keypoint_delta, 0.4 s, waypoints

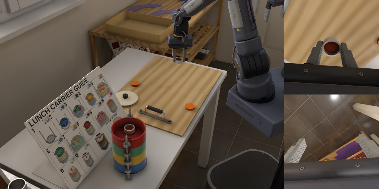R 712 640 1625, 0 100 0, -88 0 -48, 110. L 174 741 1350, 0 100 1, -100 0 -5, 36. Base. Camera 918, -1 58 82, 100 1 0

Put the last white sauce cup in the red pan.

R500500500499500500499500500 L442471368507501499496500496 B500500500
